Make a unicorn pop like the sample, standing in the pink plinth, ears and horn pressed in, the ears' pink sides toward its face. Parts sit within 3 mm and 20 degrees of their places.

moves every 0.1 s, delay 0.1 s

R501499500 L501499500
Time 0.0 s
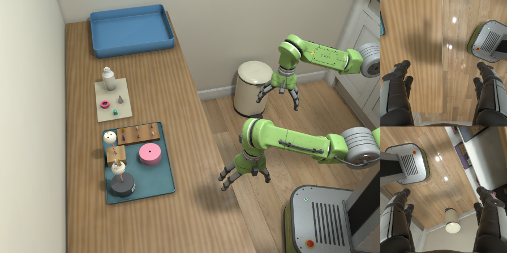C550 R585742487500600499404500526126t518426647i518574647m482574647r482426647e661695493 L543742396498600505598501522126t518574647i518426647m482426647r482574647e620697395

B500499502
B501496507
B503492515
B505488523
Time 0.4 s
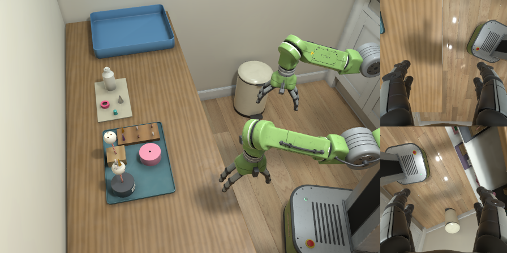C550 R584742486500600500403500525126t518426647i518574647m482574647r482426647e660695493 L544742395498600505597501523126t518574647i518426647m482426647r482574647e620697395

B506484530
B507479538
R501500502 B508476545
B510473551
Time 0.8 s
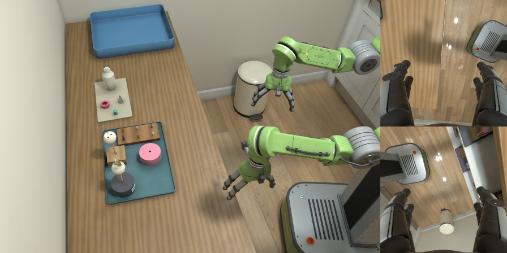C550 R579742484500600499401500516126t518426647i518574647m482574647r482426647e654695497 L547743389497600505595501532126t518574647i518426647m482426647r482574647e623697396

B512469557
B513466563
B514464568
B515462573
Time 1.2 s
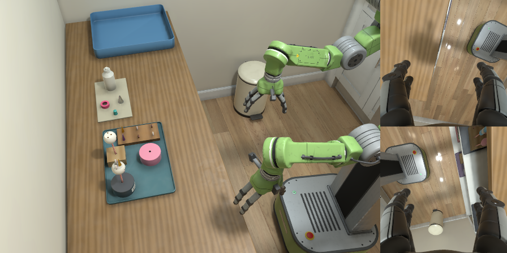C550 R570742478500600499400500499126t518426647i518574647m482574647r482426647e643695503 L555742379496600504588501548126t518574647i518426647m482426647r482574647e628697398

B516460577
B517458580
B518456583
B518455585
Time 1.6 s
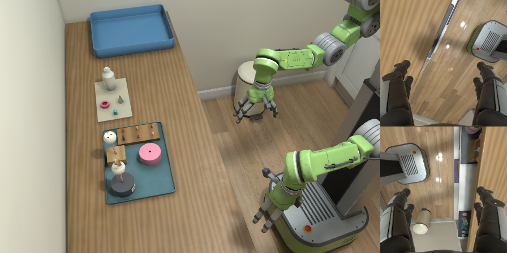C550 R559742467500600499403500476126t518426647i518574647m482574647r482426647e625695508 L567742367496600503574501567126t518574647i518426647m482426647r482574647e634697403

B519455587
B519454587
B519454586
B518455586
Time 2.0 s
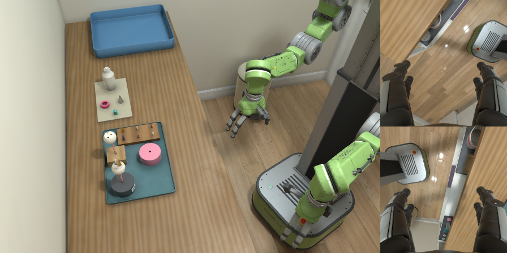C550 R551742453500600499412500452126t518426647i518574647m482574647r482426647e604695509 L584742358495600502555501583126t518574647i518426647m482426647r482574647e639697409

B518456585
B517457583
B517458579
B516460575
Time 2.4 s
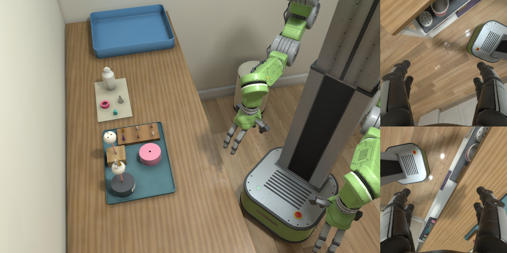C550 R547742438500600499426500432126t518426647i518574647m482574647r482426647e585695505 L602742354495600501533501594126t518574647i518426647m482426647r482574647e643697417

B515462572
B514465568
B513467562
B511470556
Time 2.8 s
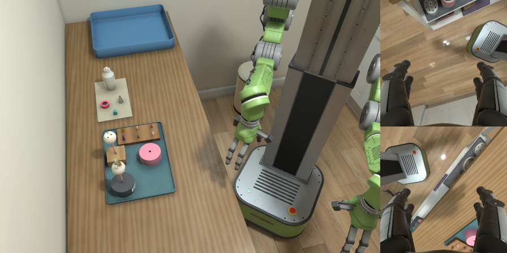C550 R546742424501600499442500419126t518426647i518574647m482574647r482426647e569695498 L617742354495600500513501599126t518574647i518426647m482426647r482574647e645697424

B510473550
B508477543
B507481536
B505485529
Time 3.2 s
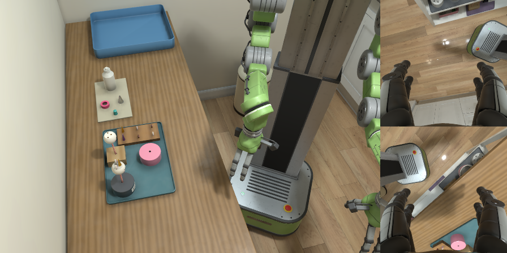C550 R547742415501600500454500411126t518426647i518574647m482574647r482426647e559695491 L627742355495600499499501600126t518574647i518426647m482426647r482574647e645697429

B504488522
B502492514
hold
hold
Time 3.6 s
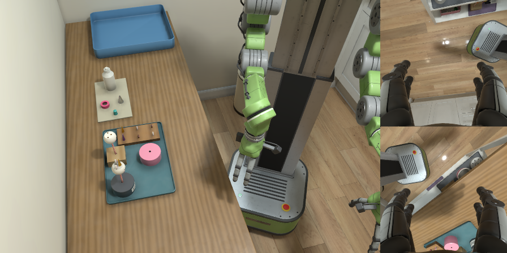C550 R548742412501600500459500409126t518426647i518574647m482574647r482426647e554695488 L631742356495600499493501600126t518574647i518426647m482426647r482574647e645697432

hold
hold
hold
hold
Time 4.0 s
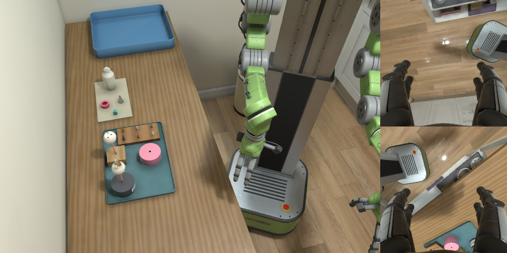C550 R548742412500600500459500409126t518426647i518574647m482574647r482426647e554695488 L631742356495600499494501600126t518574647i518426647m482426647r482574647e645697432

hold
R500501501 L500501501
R500506501e500507499 L500506501e500506499
R500513501e500515499 L500513501e500514499
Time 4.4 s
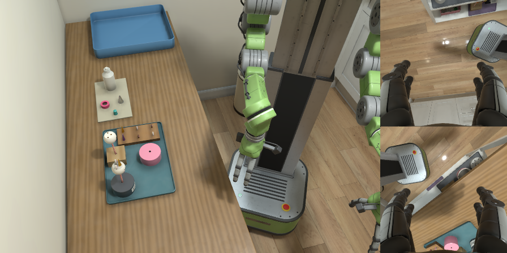C550 R548743412501600500459500409126t518426647i518574647m482574647r482426647e554695488 L631743356495600499494501600126t518574647i518426647m482426647r482574647e645698432

R500521502e500521499 L500521501e500521499
R500527501e500524500 L500526501e500524500
R500527501e500525500 L500526501e500525500
R500523501e500524499 L500523502e500524499
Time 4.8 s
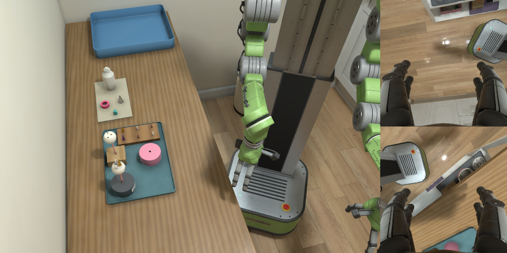C550 R548753412501600500459500409126t518426647i518574647m482574647r482426647e554703488 L631753356495600499494501600126t518574647i518426647m482426647r482574647e645705432

R500521501e500523499 L500521501e500523499
R500522501e500523499 L500522502e500523499
R500524501e500524499 L500523501e500523499
R500522501e500523499 L500522501e500522499
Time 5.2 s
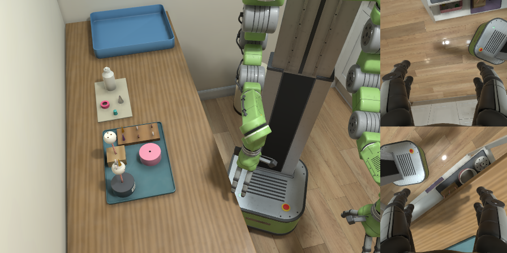C550 R548762412501600500459500409126t518426647i518574647m482574647r482426647e554713488 L631762356495600499494501600126t518574647i518426647m482426647r482574647e645715432

R500517501e500520499 L500517501e500520498
R500509501e500513499 L500509501e500514498
hold
hold
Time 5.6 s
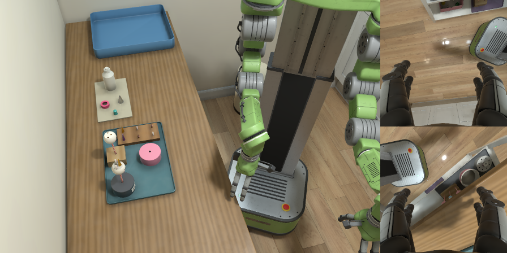C550 R548769412501600499459500409126t518426647i518574647m482574647r482426647e554721488 L631769356495600499494501600126t518574647i518426647m482426647r482574647e645724432

hold
hold
hold
R496497502t500505500i500495500m500495500r500505500
R490492504499501500500t500511500i500489500m500489500r500511500
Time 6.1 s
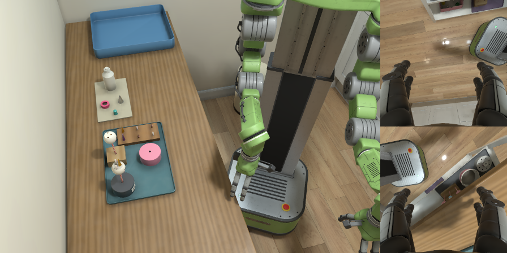C550 R548768412501600499459500409126t518426647i518574647m482574647r482426647e554721488 L631769356495600499494501600126t518574647i518426647m482426647r482574647e645724432

R481487507498503500500t500512500i500489500m500489500r500511500
R472484510497505500500t500510499i500489499m500489499r500511499e496499505
R462483512496506500500t500507500i500489500m500489500r500511500e494500506
R456482514496508500500t500505500i500489500m500489500r500511500e494499506
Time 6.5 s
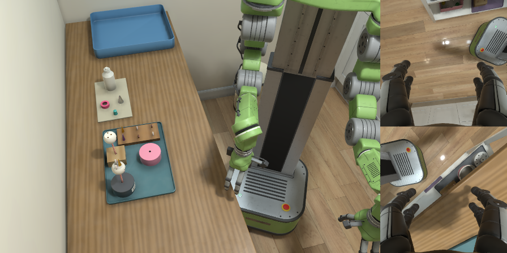C550 R540764414501600497455497411106t518439647i518561647m482561647r482439647e553720490 L631769356495600499494501600126t518574647i518426647m482426647r482574647e645724432

R452481515495510501500t500505500i500488500m500488500r500512500e493500505
R451482515494511501500t500506500i500489500m500489500r500511500e492503503 Le500500499
R451483515493511501500t500507500i500490500m500490500r500510500
R451483515493512501500t500508500i500495500m500495500r500505500
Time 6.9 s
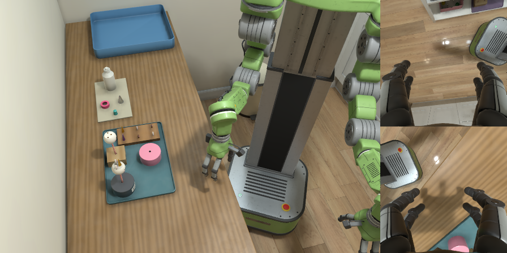C550 R521756419500599489444491418085t518446647i518547647m482547647r482453647e550721492 L631769356495600499494501600126t518574647i518426647m482426647r482574647e645724432

R451484516493513501500t500509500i500496500m500496500r500504500
R451485516493513500500t500501500i500499500m500499500r500501500
R451485515492513500500t500506500i500484498m500484498r500516498
R451485515492514501500t500501500i500499500m500499500r500501500e485498498
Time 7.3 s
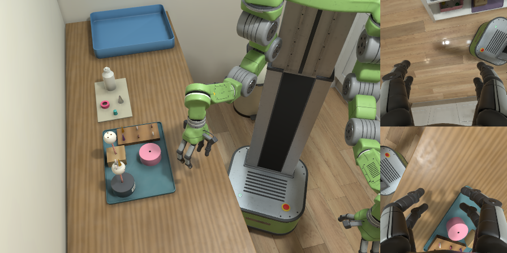C550 R500750424498598478430483431071t518455647i518542647m482542647r482458647e546721492 L631769356495600499494501600126t518574647i518426647m482426647r482574647e645724432

R451486516492514501500t500504500e482499498 Le500498499
R451486516492514501500t500502500e479500497 Le500498499
R451486516492514501500e476501497 Le500498499
R450485515492513501500e475499498 Le500497499
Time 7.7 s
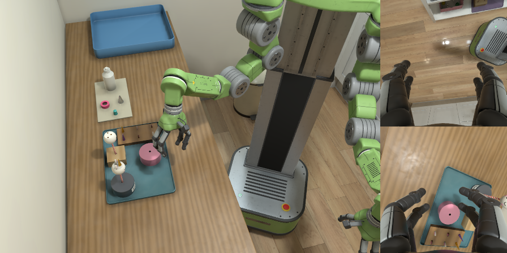C550 R479744430492594468418476448066t518458647i518539647m482539647r482461647e538721491 L631769356495600499494501600126t518574647i518426647m482426647r482574647e645724432

R451486515493512501500
R451486515493512501500
R451487515493512502500
R452487515493511501500
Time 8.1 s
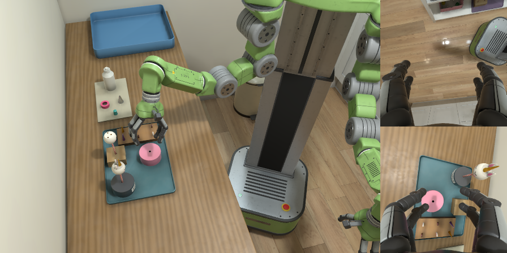C550 R457738435486591460410471467066t518459647i518540647m482540647r482460647e526720490 L631769356495600499494501600126t518574647i518426647m482426647r482574647e645723432

R455487514494509501500
R459489513496507501500
R467491511497506501500
R474492508497504501500
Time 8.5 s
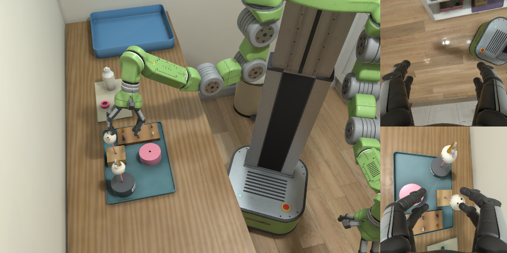C550 R437733441480587455407469481066t518459647i518540647m482540647r482460647e513716490 L631769356495600498494501600126t518574647i518426647m482426647r482574647e645723432

R482495505498503501500
R489496504
R496498502
R500498501
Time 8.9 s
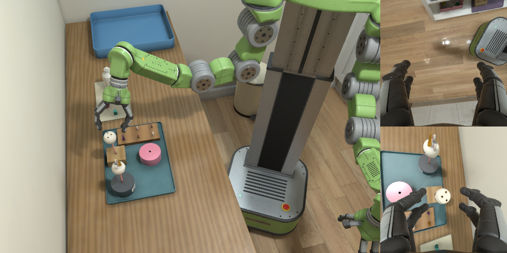C550 R428731443478586454406469487066t518459647i518540647m482540647r482460647e507714491 L631769356495600498494501600126t518574647i518426647m482426647r482574647e645723432

hold
hold
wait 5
R503498501
hold
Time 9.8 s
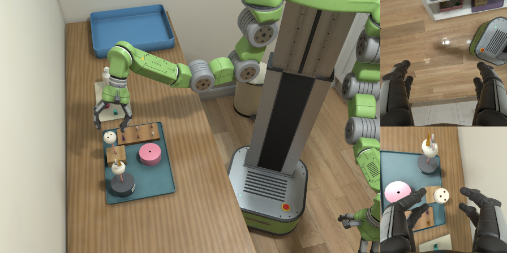C550 R428731443478586454406468487066t518459647i518540647m482540647r482460647e507714491 L631769356495600499494501600126t518574647i518426647m482426647r482574647e645723432

hold
hold
R500505504t500503500i500497500m500497500r500503500
R498511506t500505500i500495500m500495500r500505500
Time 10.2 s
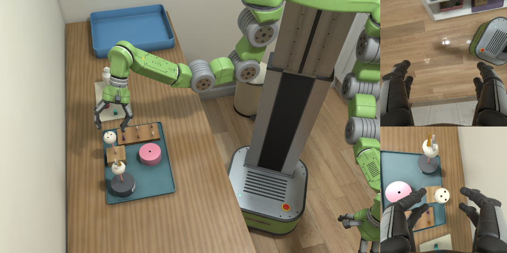C550 R428731443478586454406468487066t518459647i518540647m482540647r482460647e507714491 L631769356495600499494501600126t518574647i518426647m482426647r482574647e645723432

R497519503500501500500t500505500e506505502
R497524498t500505500i500495500m500495500r500505500e506508500
R498522495t500505500i500495500m500495500r500505500
R499517494t500505500i500495500m500495500r500505500
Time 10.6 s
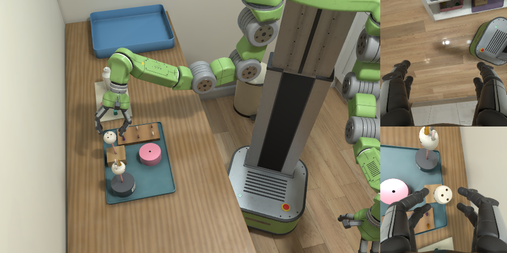C550 R427740444477586454406469487054t518465647i518535647m482535647r482465647e509716491 L631769356495600498494501600126t518574647i518426647m482426647r482574647e645722432

R498510494t500505500i500495500m500495500r500505500
R499508496t500505500i500495500m500495500r500505500
R500503498t500506500i500495500m500495500r500505500
Rt500506500i500494500m500494500r500506500
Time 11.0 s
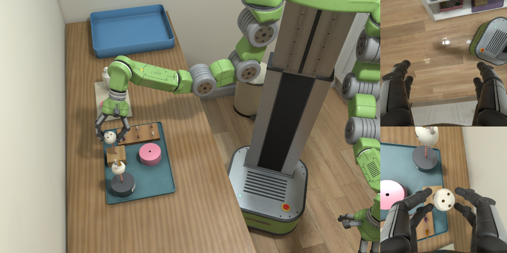C550 R426744441477586454406469487042t518471647i518529647m482529647r482471647e509718490 L631769356495600499494501600126t518574647i518426647m482426647r482574647e645723432

Rt500506500i500494500m500494500r500506500
Rt500506500i500494500m500494500r500506500
Rt500506500i500494500m500494500r500506500
Rt500501500i500494500m500499500r500502500
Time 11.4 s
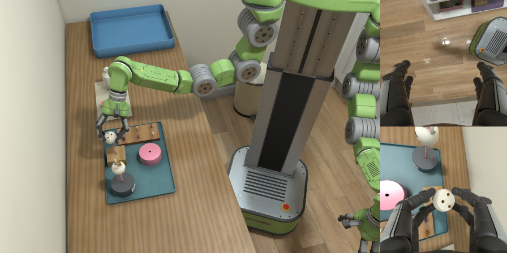C550 R426744441477586454406468487030t518478647i518523647m482524647r482476647e509719490 L631769356495600498494501600126t518574647i518426647m482426647r482574647e645723432

Rt500503499i500496499m500495499r500504499
Ri500496498m500495498
R501499501i500497498
Rm500496499
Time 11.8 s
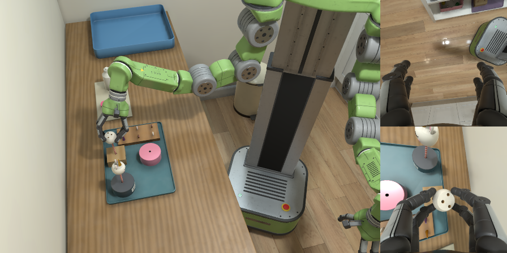C550 R426744441477586454406468487028t518479647i518522647m482522647r482477647e509719490 L631769356495600499494501600126t518574647i518426647m482426647r482574647e645723432

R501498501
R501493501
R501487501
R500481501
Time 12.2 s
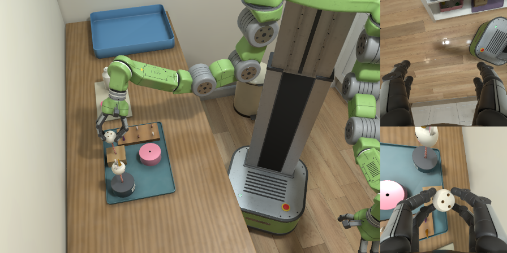C550 R426743441477586454406468487027t519479647i518522646m482522647r482477647e509718490 L631769356495600499494501600126t518574647i518426647m482426647r482574647e645723432

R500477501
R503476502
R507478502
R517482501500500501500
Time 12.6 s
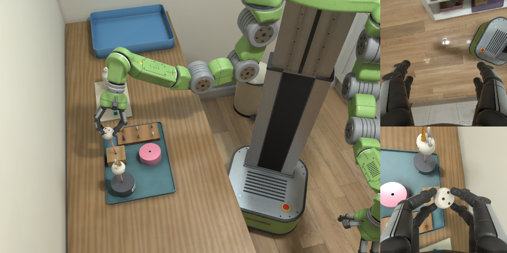C550 R426734442477586454406468488024t519481646i518520646m482521647r482479647e507715490 L631769356495600499494501600126t518574647i518426647m482426647r482574647e645723432

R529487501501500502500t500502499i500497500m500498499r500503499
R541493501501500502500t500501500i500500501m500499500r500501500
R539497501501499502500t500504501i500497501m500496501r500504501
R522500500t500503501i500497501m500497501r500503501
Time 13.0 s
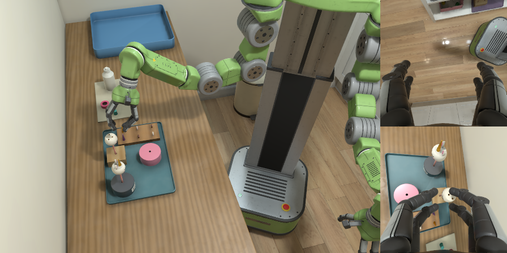C550 R438730442474585455407465488021t518482646i518519646m482518646r482481646e514717491 L631769356495600499494501600126t518574647i518426647m482426647r482574647e645723432

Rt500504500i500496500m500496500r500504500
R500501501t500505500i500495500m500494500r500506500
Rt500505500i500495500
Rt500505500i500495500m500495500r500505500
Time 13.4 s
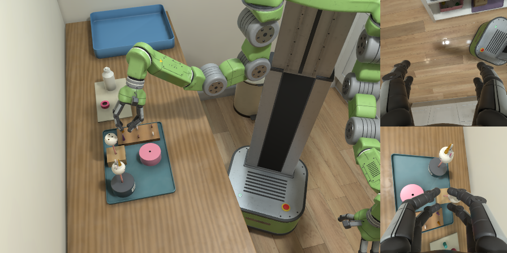C550 R441730442474586455407465487011t518488647i518514647m482513647r482486647e518719491 L631769356495600499494501600126t518574647i518426647m482426647r482574647e645723432

Rt500505500i500495500m500494500r500506500
Rt500498500i500501500m500501500r500499500
Rt500491500i500507500m500508500r500492500
R499498501t500484500i500513500m500515500r500485500
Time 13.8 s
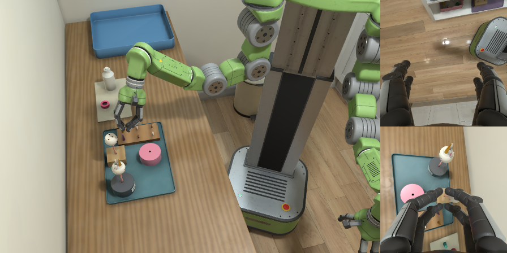C550 R441730442475586455407465486005t518491647i518511647m482510647r482490647e518719491 L631769356495600498494501600126t518574647i518426647m482426647r482574647e645723432

R497498501500501500500t500482500i500517500m500518500r500482500
R496497501501502501500t500482500i500519500m500519500r500481500
R495496501501503501500t500482500i500519500m500519500r500481500
R494495501501503501500i500514500m500514500
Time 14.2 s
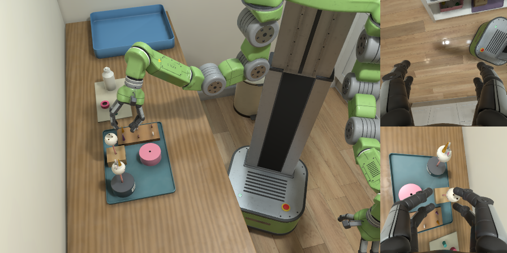C550 R440730442473586456407465488045t518469647i518530647m482530647r482470647e518718491 L631769356495600499494501600126t518574647i518426647m482426647r482574647e645723432

R494495501501504501500
R493496501501504501500
R492497501501504501500r500498500
R492499501501504500500
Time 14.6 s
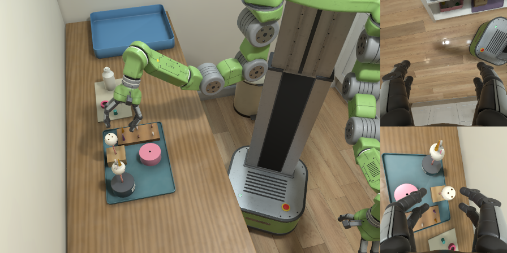C550 R436728442470586459407464492065t518460647i518540647m482540647r482460647e516717490 L631769356495600499494501600126t518574647i518426647m482426647r482574647e645723432

R492499501501504501500
R492500501501504501500
R494500501501503501500
R496501501501502500500
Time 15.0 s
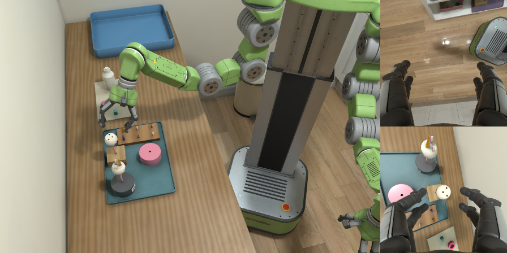C550 R432728442467587462407464497065t518459647i518540647m482540647r482459647e514716489 L631769356495600499494501600126t518574647i518426647m482426647r482574647e645723432

R497501501501502501500
R498500501
hold
hold
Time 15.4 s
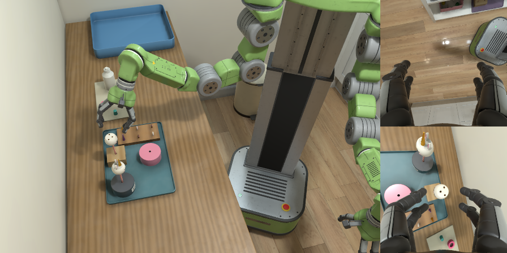C550 R431729443466587464407463499065t518459647i518540647m482540647r482459647e513716488 L631769356495600499494501600126t518574647i518426647m482426647r482574647e645723432

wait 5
R500503500t500505500i500496500m500496500r500504500
R498508499i500495500m500495500r500505500
R497516498500501499500t500505500
R496522497t500505500i500495500m500495500r500505500
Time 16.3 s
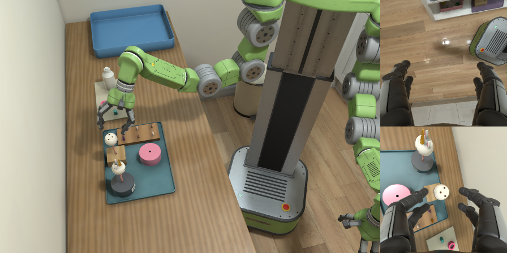C550 R430732442466587464407463499058t518464647i518537647m482537647r482462647e513717488 L631769356495600499494501600126t518574647i518426647m482426647r482574647e645723432

R496524496500501499500t500505500i500495500m500495500r500505500
R496521496t500505500i500495500m500495500r500505500
R497515496t500505500i500495500m500494500r500506500
R498510497t500506500i500495500m500494500r500506500
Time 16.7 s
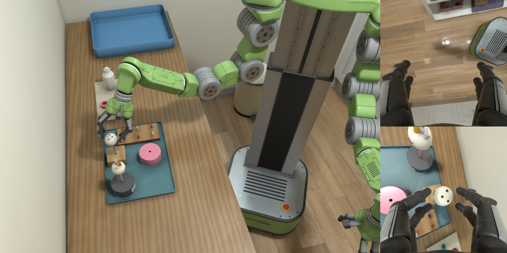C550 R428741440467587464406465500047t518469647i518532647m482532647r482468647e513720488 L631769356495600499494501600126t518574647i518426647m482426647r482574647e645723432

R498507498t500506500i500494500m500494500r500506500
R499505498t500506500i500494500m500494500r500506500
R500503499t500506500i500494500m500494500r500506500
Rt500506500i500494500m500494500r500506500
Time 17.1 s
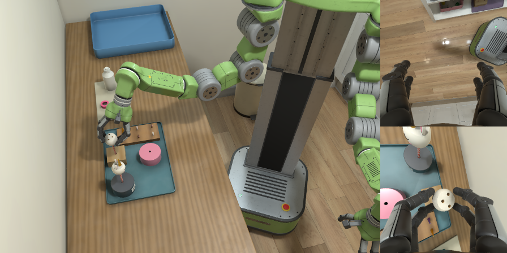C550 R427745439467587464406465500033t518477647i518526647m482525647r482475647e513721487 L631769356495600498494501600126t518574647i518426647m482426647r482574647e645723432

Rt500506500i500494500m500494500r500506500
Rt500501499i500498499m500498499r500502499
Rt500503498i500495498m500495498r500504498
hold
Rt500503499i500496499m500496499
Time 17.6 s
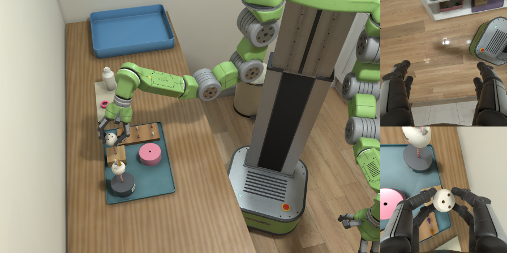C550 R427745439467587464407464500028t519479647i518523647m482522647r482478647e513722487 L631769356495600499494501600126t518574647i518426647m482426647r482574647e645723432

Ri500497499
hold
R501497501
R501495500
R501492500
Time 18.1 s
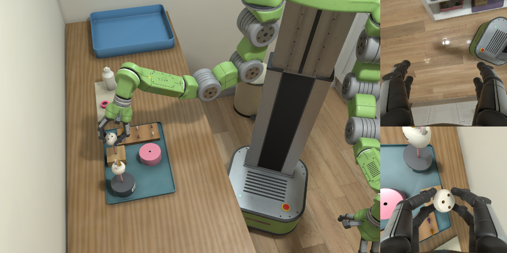C550 R427744439467587464407464500027t519480646i518522646m482522647r482478646e513722487 L631769356495600499494501600126t518574647i518426647m482426647r482574647e645723432

R501490500
R501489500
R501489500
hold
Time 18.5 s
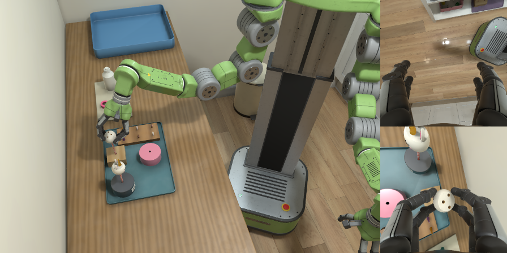C550 R426741438467587464407464500026t519480646i518522646m482521647r482478646e512720487 L631769356495600499494501600126t518574647i518426647m482426647r482574647e645723432

R501496501
hold
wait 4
R501494500
R502488500
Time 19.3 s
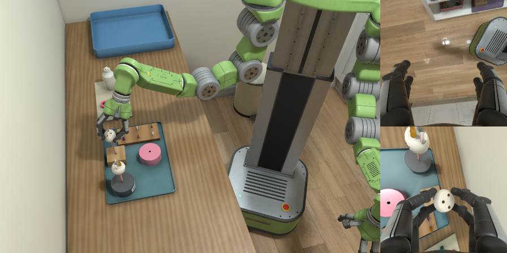C550 R426740438467587464407464500026t519480646i518522646m482521647r482478646e511719487 L631769356495600499494501600126t518574647i518426647m482426647r482574647e645723432

R503482500
R507481501500499500500
R516483502500498500500
R527487503499496500500
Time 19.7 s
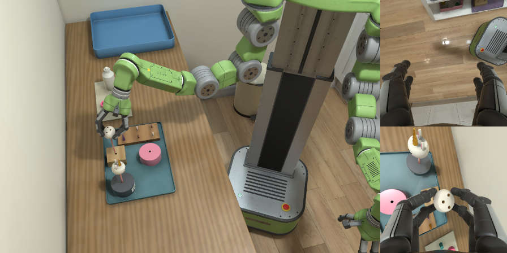C550 R427734438467587464407464499026t519480646i518522646m482521647r482478646e511717486 L631769356495600499494501600126t518574647i518426647m482426647r482574647e645723432

R539492505498494500500
R546497507497493500500e531512512
R546501507497493500500e533512513
R542503506498493500500e530511511
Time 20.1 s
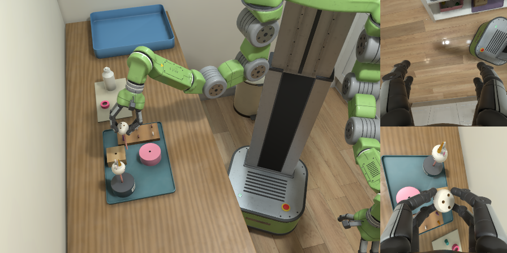C550 R442730440469586460407463494026t519480646i518522646m482521647r482479646e520720490 L631769356495600499494501600126t518574647i518426647m482426647r482574647e645723432

R536504505499494500500e525509509
R528503504499496499500e520507507
R519502503e513504505
R513501502500499499500e508502503
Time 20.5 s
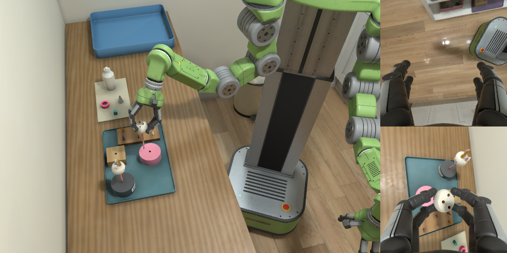C550 R457732442472585455408462488026t519480646i518522646m482521647r482479646e531724494 L631769356495600499494501600126t518574647i518426647m482426647r482574647e645723432

Re504500501
R503499501
hold
hold
